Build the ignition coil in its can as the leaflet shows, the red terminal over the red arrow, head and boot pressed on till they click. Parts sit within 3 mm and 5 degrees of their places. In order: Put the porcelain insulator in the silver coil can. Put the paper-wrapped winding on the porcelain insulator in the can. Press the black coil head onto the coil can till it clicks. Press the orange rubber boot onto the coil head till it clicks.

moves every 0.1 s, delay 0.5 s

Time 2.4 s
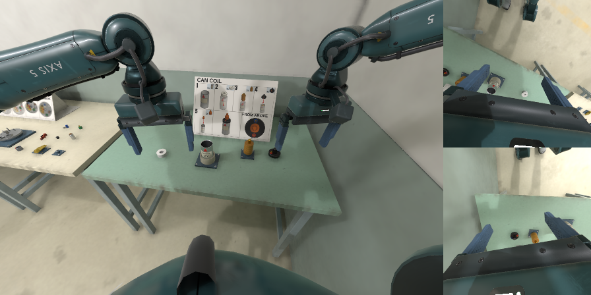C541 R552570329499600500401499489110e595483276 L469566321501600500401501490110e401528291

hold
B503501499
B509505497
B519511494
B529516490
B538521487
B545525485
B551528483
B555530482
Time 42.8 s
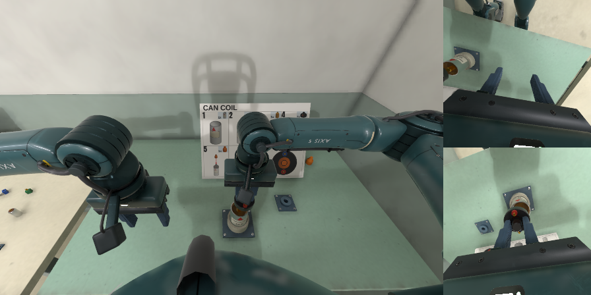C541 R515601309500600500400500500025e589549311 L464589288502600500400502498060e388543282

R500501500
R501503501
R501504501
R501504501
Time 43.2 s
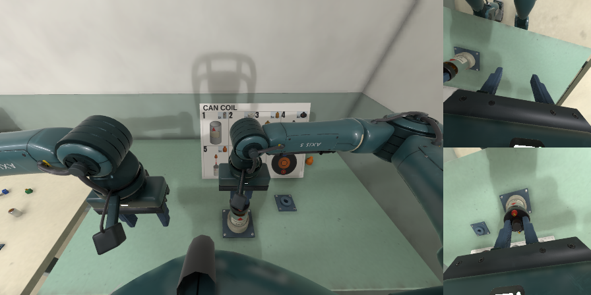C541 R513602308499600500400499499025e589550311 L464589288502600500400502498060e388543282

R501504500
R501504500
R501503500
R501503500
R500503500
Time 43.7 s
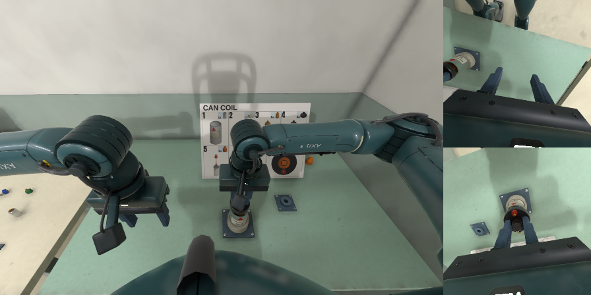C541 R514603309499600500400499499025e589550311 L464589288502600500400502498060e388543282

R500503500
R500502500
R501502500
R500502500
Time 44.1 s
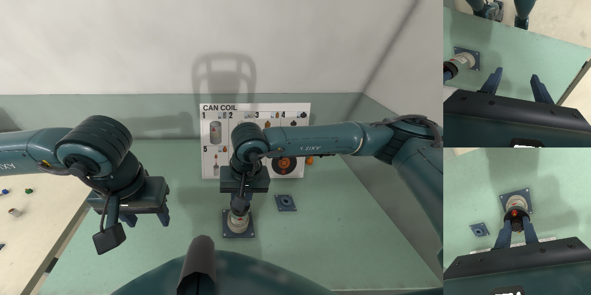C541 R514605309499600500400499499025e590551310 L464589288502600500400502498060e388543282

R500503500
R500503500
R500502500
R500503500
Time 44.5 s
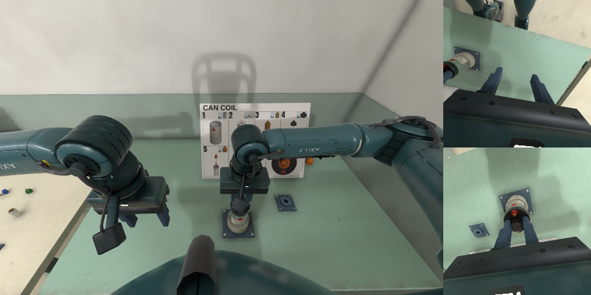C541 R514606309499600500400499499025e590552310 L464589288502600500400502498060e388543282

R500500500
hold
hold
hold
hold
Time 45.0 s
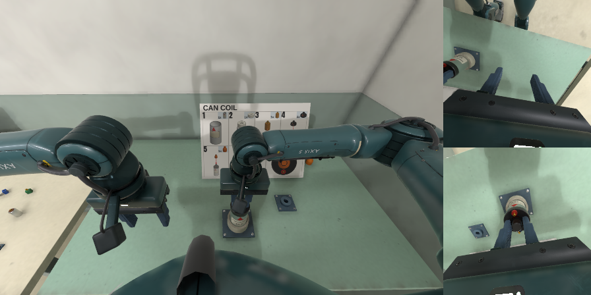C541 R514607309499600500400499499025e590552310 L464589288502600500400502498060e388543282

hold
hold
R500502500
R500505500
R500508500
R500509500
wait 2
R500508500
